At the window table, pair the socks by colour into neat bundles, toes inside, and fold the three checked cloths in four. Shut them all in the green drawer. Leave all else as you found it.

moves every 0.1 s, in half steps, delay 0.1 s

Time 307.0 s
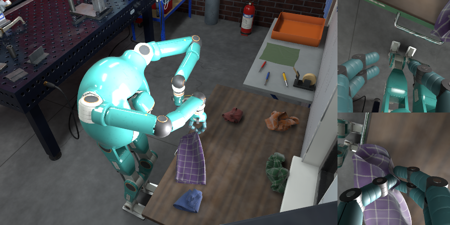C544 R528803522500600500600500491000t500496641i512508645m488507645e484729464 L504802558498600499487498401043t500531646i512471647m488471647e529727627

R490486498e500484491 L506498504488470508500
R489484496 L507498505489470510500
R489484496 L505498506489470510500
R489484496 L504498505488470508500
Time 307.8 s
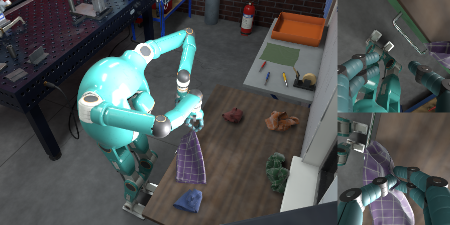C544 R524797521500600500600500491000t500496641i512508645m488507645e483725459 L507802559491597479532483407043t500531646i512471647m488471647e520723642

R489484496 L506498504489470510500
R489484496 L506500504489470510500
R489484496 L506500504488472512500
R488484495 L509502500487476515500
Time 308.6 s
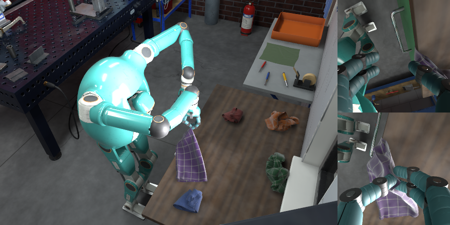C544 R519789519500600500600500491000t500496641i512508645m488507645e482720455 L510802560484589458570481432043t500531646i512471647m488471647e511719652

R490480494 L509504496486480522500
R490482494 L509504496486480522500
R488482495 L510504497486480522500
R488480495 L512506497486478522500
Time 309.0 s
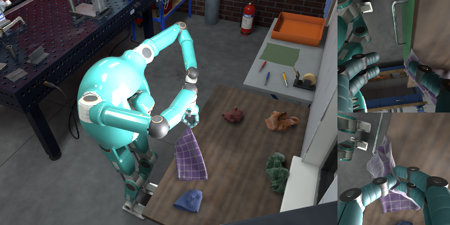C544 R517785517500600500600500491000t500496641i512508645m488507645e481718453 L512802559477581446583487445043t500531646i512471647m488471647e509719653

R488480495 L511506495486478520500
R491482495 L509504496486480520500
R491486495 L507502496488484517500
R494490496 L505502497493488512500e498504501
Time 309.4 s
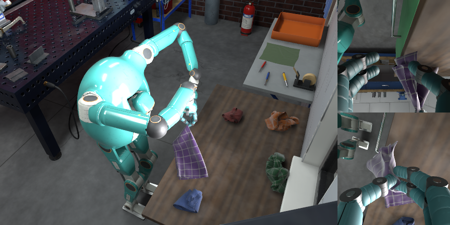C544 R515781516500600500600500491000t500496641i512508645m488507645e480716450 L514803558475571434592496460043t500531646i512471647m488471647e507722655

R497494499 L504502498496494506500
hold
hold
R500500500
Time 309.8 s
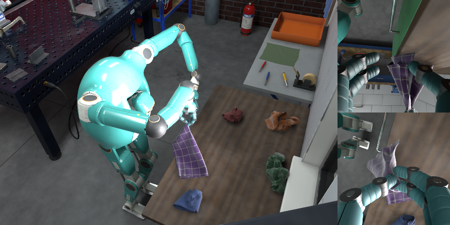C544 R514779516500600500600500491000t500496641i512508645m488507645e479714450 L515804557474567430594500466043t500531646i512471647m488471647e507723655

hold
hold
hold
hold
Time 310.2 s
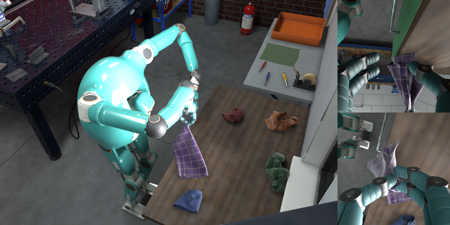C544 R514779516500600500600500491000t500496641i512508645m488507645e479715450 L515804557474567430594500466043t500531646i512471647m488471647e507723655

hold
R504500503 L505500502
R506500508500498500500 L513498505498502501500
R511498513500496500500 L522498505496506502500
R514498515500496500500 L528498507496508502500
R515498517500496500500 L529498506498508501500
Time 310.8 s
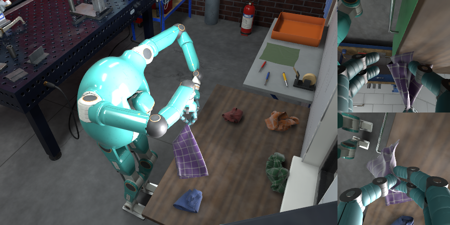C544 R515779517500600500600500493000t500496641i512508645m488507645e480715452 L518803558473566430593500464043t500531646i512471647m488471647e507724655

R513498518500496500500 L528498507498508501500
R515498517500496500500 L529498506496508502500
R515498517500496500500 L530498507496508502500
R515498517 L529498506496508502500
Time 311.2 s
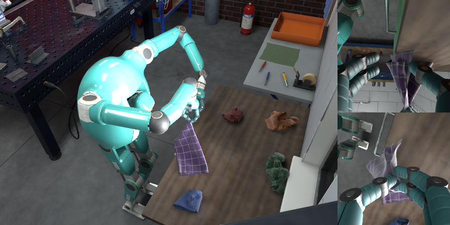C544 R518779521500600500600500496000t500496641i512508645m488507645e482715456 L524803560468564431591500458043t500531646i512471647m488471647e509726654

R513498518500496500500 L530498507498506501500
R515498517 L529498506498506501500
R515498517501496497500 L528498507498508501500
R511500513 L523500506498506501500
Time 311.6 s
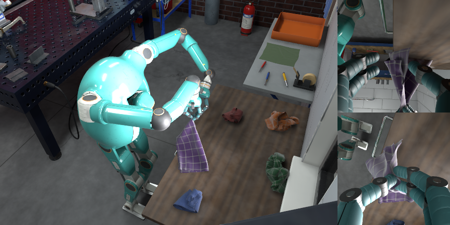C544 R521778525499600500600501498000t500496641i512508645m488507645e483715461 L530803561463563431588500453043t500531646i512471647m488471647e511729652

R507500510500498500500 L517500503498504501500
L510498502
hold
L500500500
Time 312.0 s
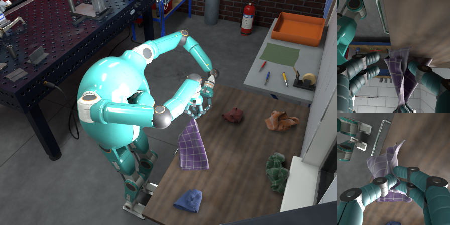C544 R523778527500600500600500500000t500496641i512507645m488507645e484715464 L534802562460562432587501450043t500531646i512471647m488471647e512731650

hold
R502500499
Re501492502
hold
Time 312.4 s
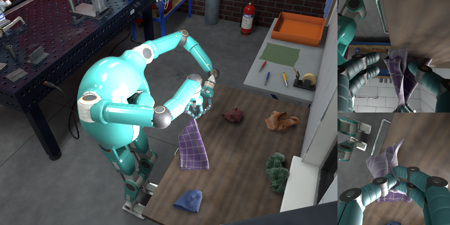C544 R523778527500600500600500500000t500496641i512507645m488507645e484715464 L534802562461562432587501450043t500531646i512471647m488471647e512731650

hold
hold
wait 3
R493500504 L496500506499500498500
R487500509500502500500 L491500513
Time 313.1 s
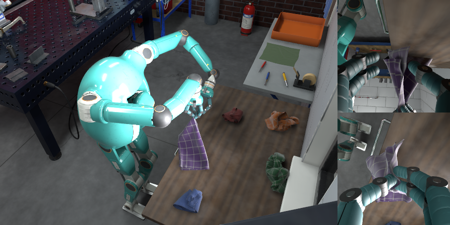C544 R523778527500600500600500500000t500496641i512507645m488507645e484714464 L534802562461562432587501450043t500531646i512471647m488471647e512731650

R478500513500506500500 L487498520498498496500
R472500516500508500500 L484498526498498496500
R470500517500508500500 L480498528498498496500
R471500519500508500500 L482498527496498497500
